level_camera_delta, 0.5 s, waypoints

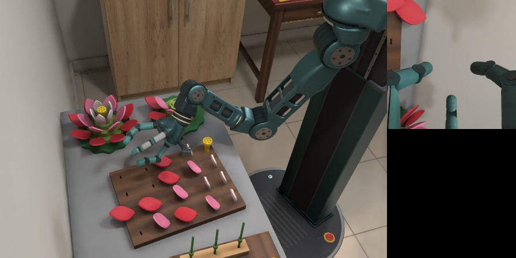R -139 888 724, -82 19 -54, -35 -91 21, 66, tips 0 -41 152, 36 21 153, -36 21 152. Base. Camera 1057, 2 74 68, 100 -3 0

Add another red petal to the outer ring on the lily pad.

R472510433469538446501t500500500i500500500m500500500 B500500499
